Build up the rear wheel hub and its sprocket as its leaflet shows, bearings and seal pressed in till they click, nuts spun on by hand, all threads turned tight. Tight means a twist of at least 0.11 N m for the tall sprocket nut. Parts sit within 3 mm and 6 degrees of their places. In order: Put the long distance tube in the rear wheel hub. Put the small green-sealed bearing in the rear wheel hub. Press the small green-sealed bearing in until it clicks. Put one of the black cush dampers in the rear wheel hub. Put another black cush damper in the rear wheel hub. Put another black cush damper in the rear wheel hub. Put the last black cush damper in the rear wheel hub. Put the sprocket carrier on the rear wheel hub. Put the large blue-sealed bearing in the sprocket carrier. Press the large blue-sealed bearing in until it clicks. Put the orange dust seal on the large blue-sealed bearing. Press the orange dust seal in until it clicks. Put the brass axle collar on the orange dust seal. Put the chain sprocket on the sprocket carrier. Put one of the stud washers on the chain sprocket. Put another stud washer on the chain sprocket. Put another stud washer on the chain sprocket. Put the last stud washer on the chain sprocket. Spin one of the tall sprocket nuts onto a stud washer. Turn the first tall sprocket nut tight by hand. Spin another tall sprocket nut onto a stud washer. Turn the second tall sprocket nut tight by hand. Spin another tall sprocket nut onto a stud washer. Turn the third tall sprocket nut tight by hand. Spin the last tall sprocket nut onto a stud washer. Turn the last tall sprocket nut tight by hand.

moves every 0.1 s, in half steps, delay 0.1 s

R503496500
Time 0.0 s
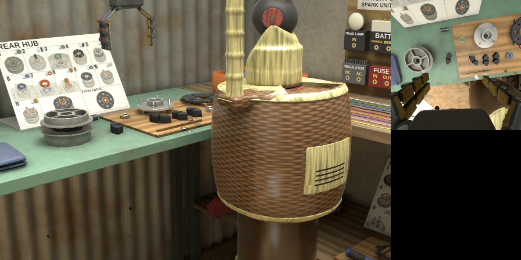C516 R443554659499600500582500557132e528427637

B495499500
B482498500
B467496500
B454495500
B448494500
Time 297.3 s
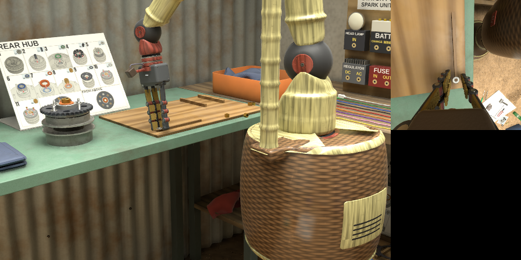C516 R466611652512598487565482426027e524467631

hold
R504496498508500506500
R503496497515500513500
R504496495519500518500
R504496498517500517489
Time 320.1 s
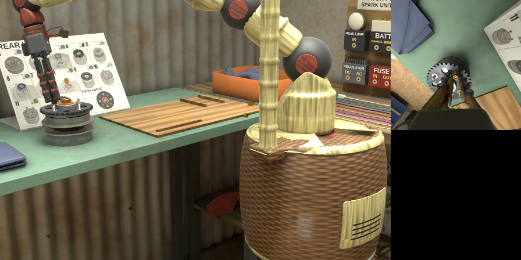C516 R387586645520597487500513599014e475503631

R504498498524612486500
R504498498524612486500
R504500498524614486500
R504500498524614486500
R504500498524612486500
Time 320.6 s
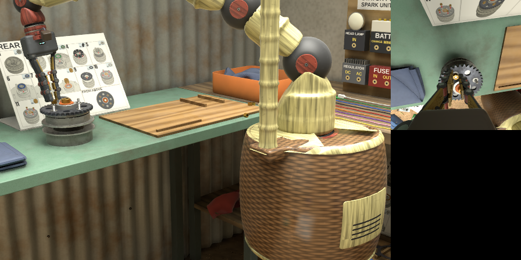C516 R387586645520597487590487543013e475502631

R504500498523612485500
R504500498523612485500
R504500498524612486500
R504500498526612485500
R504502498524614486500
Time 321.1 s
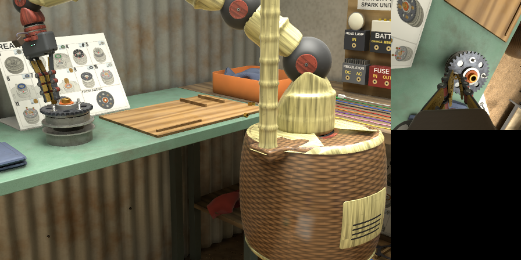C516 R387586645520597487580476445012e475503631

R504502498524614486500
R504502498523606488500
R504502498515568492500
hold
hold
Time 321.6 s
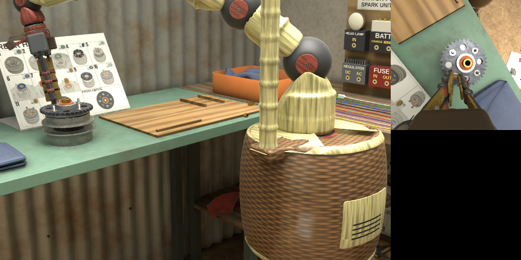C516 R387586645520597487511485402012e475503631

R504502498500500500500
hold
hold
R504494498
R504486498500498500509
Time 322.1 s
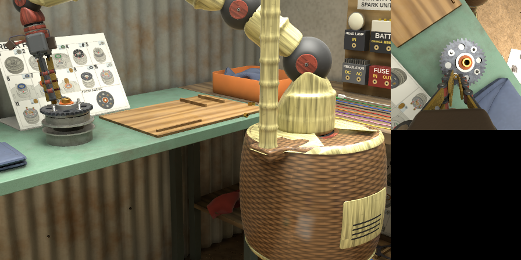C516 R387586645520597487511485402011e475503631

hold
R504488498
hold
hold
hold
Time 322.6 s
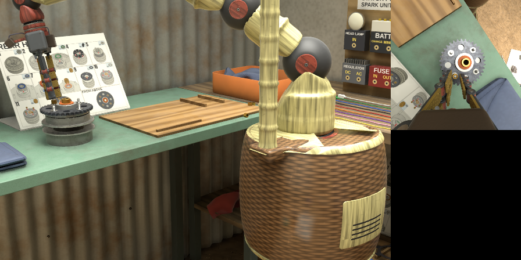C516 R387584645520597487511485402021e475502631

hold
hold
R506498499492458506500
R506502499483416512500
R504498498477394515500
R503494500476392514500
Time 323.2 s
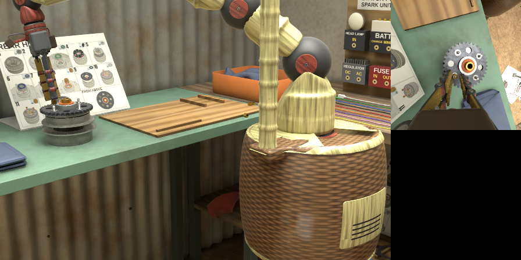C516 R387585645520597487556478420020e476502631

R503492500476390514500
R504496498476390514500
R504496498477390515500
R506496499477390515500
R506496499477390515500
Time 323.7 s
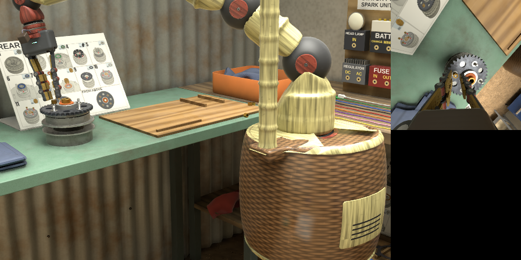C516 R387584645520597487598481508021e476502631

R503498500476390514500
R503496500476390514500
R503496500476390514500
R506496499477390515500
R506496499477390515500
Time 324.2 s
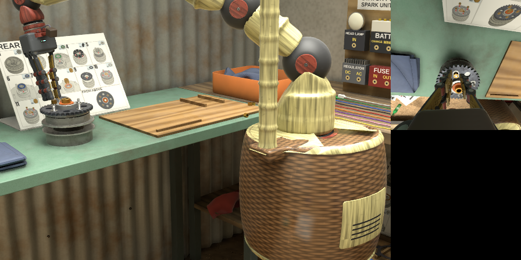C516 R387584645520597487547502588021e476502631

R504496498477390515500
R503496500477390515500
R503498500476390514500
R503500500476390514500
R503502500477390515500
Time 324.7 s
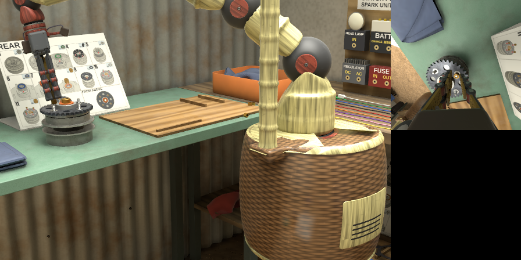C516 R387585645520597487451521585020e475503631

R506504499477390515500
R506502499477390515500
R504500498479398513491
R503498500485434508500
hold
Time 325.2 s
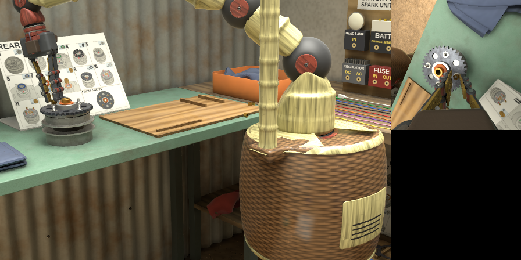C516 R387586645520597487403522513020e475503631

hold
hold
R504496498
R504496498503506500500
R504496498509544495500
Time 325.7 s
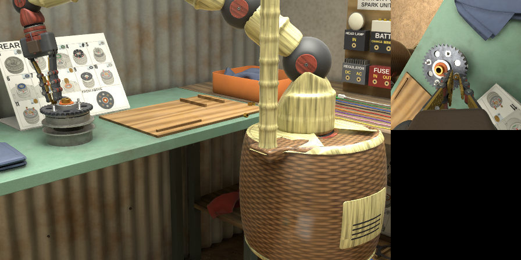C516 R387586645520597487403522513014e475503631

R504496498518584491497
R504496498521606487500
R504496498523608485500
R504496498523608485500
R504498498524610486500
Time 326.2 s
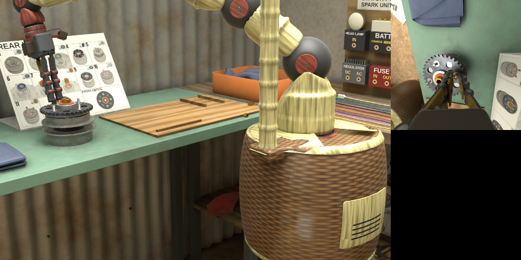C516 R387586645520597487451521585014e475503631

R504498498524610486500
R504496498524610486500
R504496498523610488500
R504496498523610488500
R504498498521610487500
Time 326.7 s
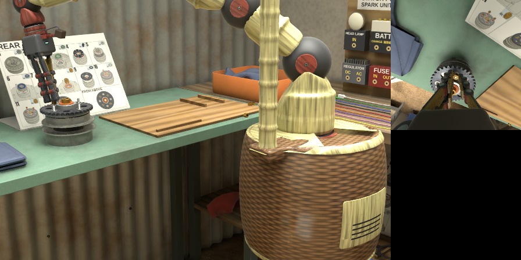C516 R387586645520597488537504593013e476503630

R504498498523610485500
R504498498523610485500
R504498498524608486500
R504500498524608486500
R504500498523610488500
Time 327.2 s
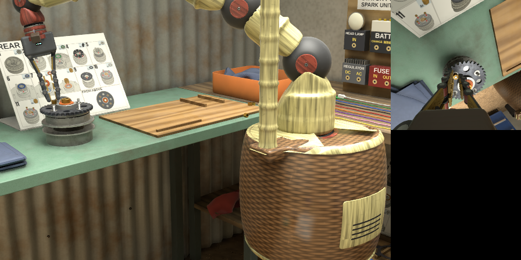C516 R387586645520597488596482519012e475503631

R504500498521610487500
R504500498521610487500
R504500498523610485500
R504500498524610486500
R504500498524610486500
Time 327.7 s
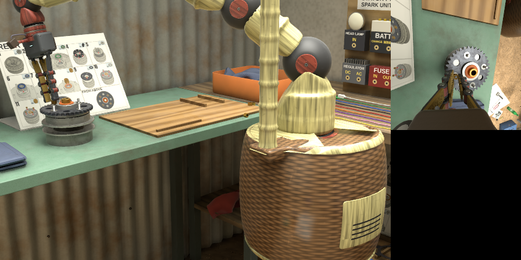C516 R387586645520597487565477428011e475503631

R504500498523602488500
R504500498515566492500
R504500498505526497500
hold
hold
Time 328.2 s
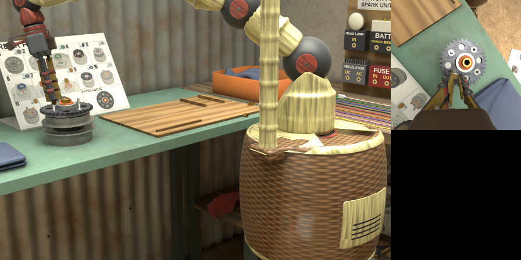C516 R387586645520597487511485402011e475503631

R504492498
R504486498500500500510
R504484498
R504488498
hold
hold
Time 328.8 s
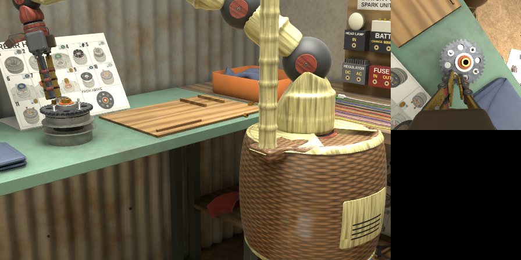C516 R387584645520597487511485402011e475502630

hold
hold
hold
hold
hold
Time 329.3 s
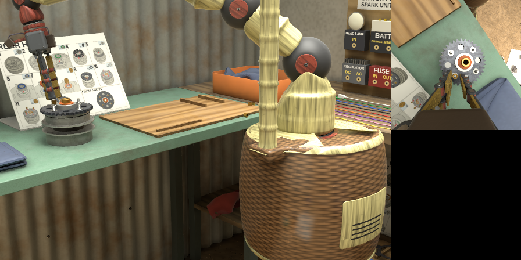C516 R387584645520597487511485402021e475502631

R506500499489456507500
R506502499480410512500
R506498499477388515500
R504492498476386516500
R504492498476386516500
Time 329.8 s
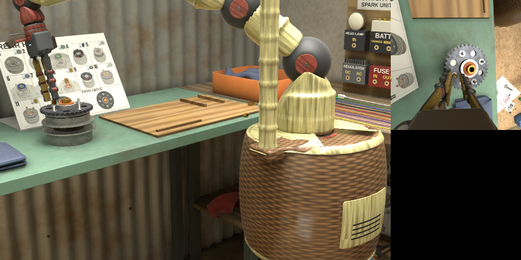C516 R387585645520597487573477436021e476502630

R503494500474384515500
R503496500476384514500
R503496500476384514500
R504496498474386515500
R506496499474386515500
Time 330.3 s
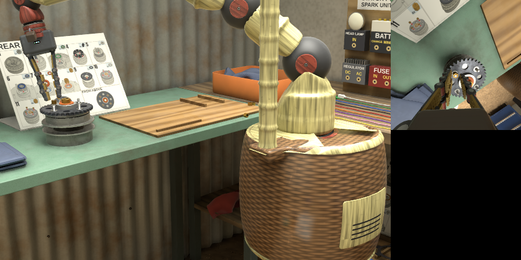C516 R387584645520597487592485536021e475503631

R506496499476384516500
R503496500476384516500
R503496500474384515500
R503496500476386514500
R504496498477386515500
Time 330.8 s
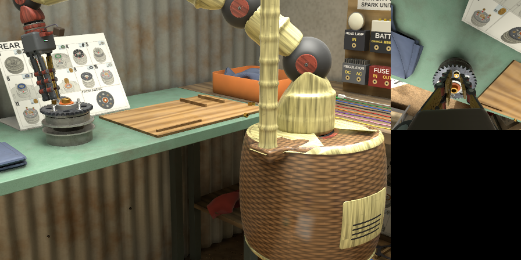C516 R387584645520597487516510598021e475503631

R504496498476384516500
R506498499474384515500
R504502501474384515500
R503504500476384514500
R504504498477386515500
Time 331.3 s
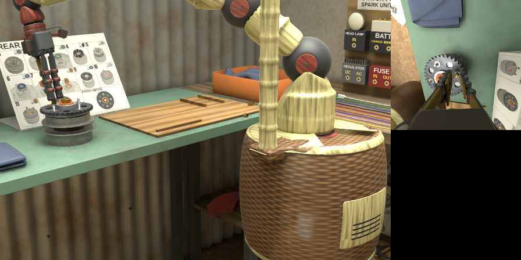C516 R387585645520597487423524559021e475503631

R504502498476386516500
R506500499477392515491
R504496501484430510500
hold
R503496500499496502500
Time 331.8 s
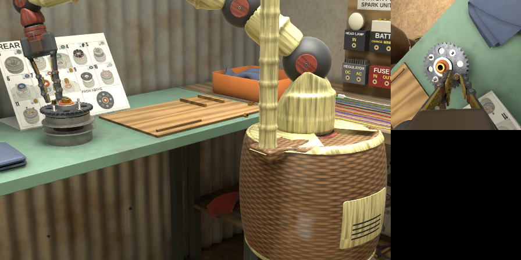C516 R387586645520597487402519490021e475503631

R504496498
hold
R504496498503508500497
R504496498511546493500
R504496498519588490500
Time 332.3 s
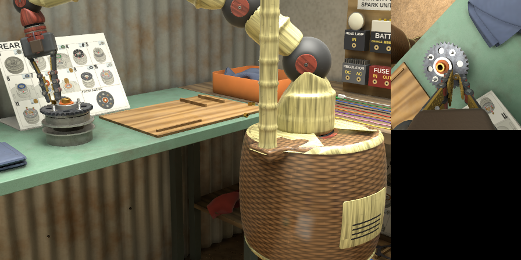C516 R387586645520597487402520502014e476503631

R504496498523610485500
R504496498523614485500
R506498499524616484500
R507498498526616485500
R507498498526614485500
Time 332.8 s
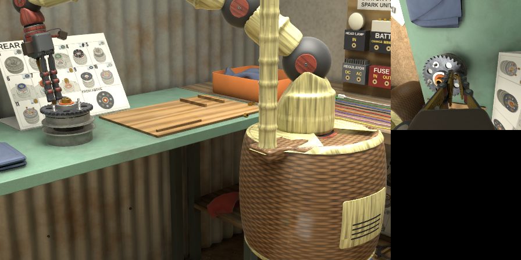C516 R387586645520597488455520587012e476503631

R507498498523614485500
R505498497523616485500
R505498497523616485500
R505498497526614485500
R505498497526614485500
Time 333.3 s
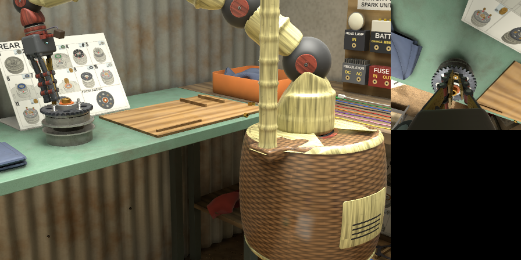C516 R387586645520597488554500584013e476503631

R504498498524616486500
R504500498523616485500
R504500498523616485500
R504500498524614486500
R504500498524614486500
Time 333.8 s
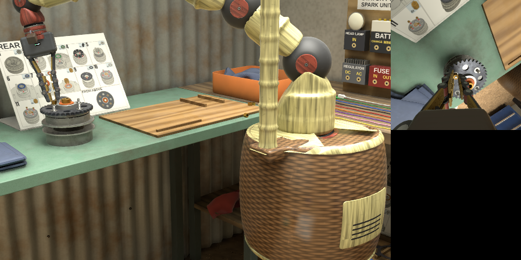C516 R387586645520597487598479495011e475503631

R504500498524616486500
R504500498526616485500
R506498499526616485500
R504500498524614486500
R504500498521608487500
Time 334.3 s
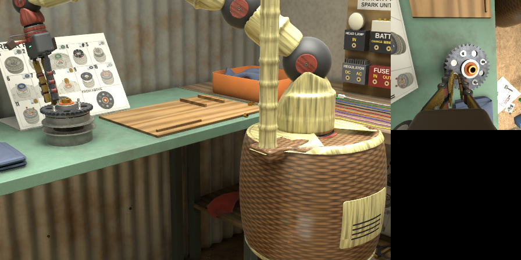C516 R387586645520597488541480411011e475503631

R504500498515570492500
hold
hold
hold
R504490498
R504484498500500500509
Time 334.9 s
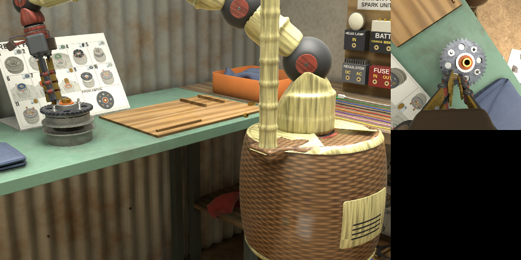C516 R387586645520597488511485402012e475503631

R504482498
hold
hold
hold
hold
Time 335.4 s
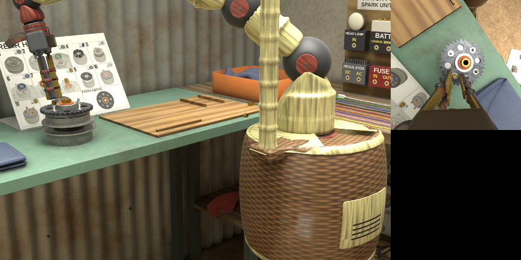C516 R387584645520597488511485402021e476502630

hold
hold
R504500498489456507500
R503502500480414512500
R503500500477392515500
R503494500477390515500
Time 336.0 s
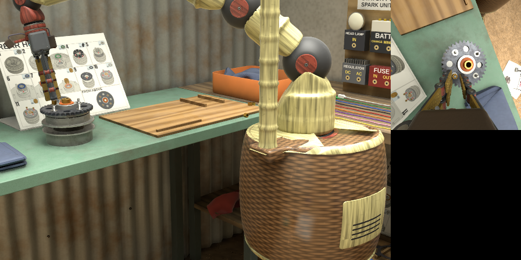C516 R387585645520597487548478415021e476503631

R504492498477388515500
R504494498477388515500
R504496498476388514500
R504496498476388514500
R504496501476390514500
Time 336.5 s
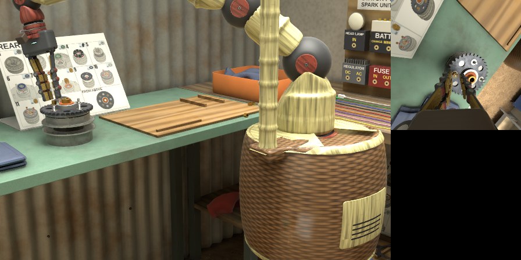C516 R387584644520597487597479490021e476502630

R506496499476390514500
R506496499476388514500
R504498498476388516500
R503498500476388516500
R504496501477388515500
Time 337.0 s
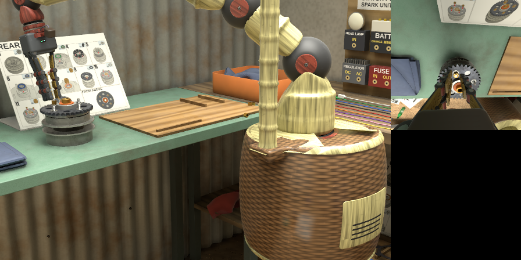C516 R387585644520597487552501585021e476502631

R503496500477388515500
R504496498476388514500
R504496498476388514500
R503496500477388515500
R503498500477388515500
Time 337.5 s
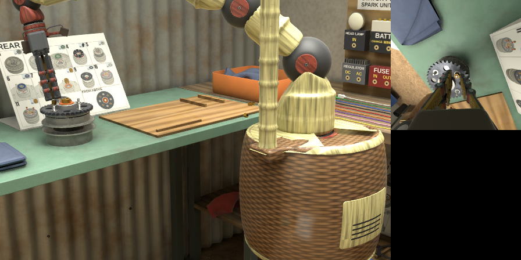C516 R387585645520597487455521587021e475503631

R506500499477388515500
R506504499476390514500
R504502498476390514500
R503502500474388515500
R503498500477394515491
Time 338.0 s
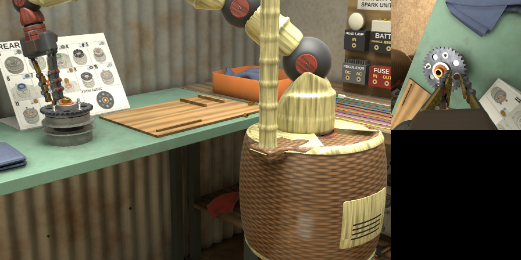C516 R387586645521597487402521504021e475504631

R506496499487432510500
R504496498
hold
hold
hold
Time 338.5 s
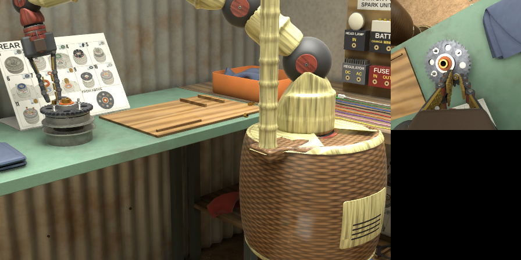C516 R387586645520597488408515464014e475503630

R503496500500508500500
R503496500509544495500
R503496500519584490497
R504496498523606488500
R504496498523612488500
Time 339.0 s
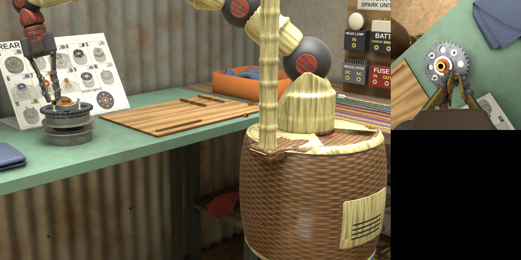C516 R387586645520597488402521504014e475503630

R504496498524612486500
R506498499523612485500
R507498498523612485500
R508498499521608484500
R508498496515570489500
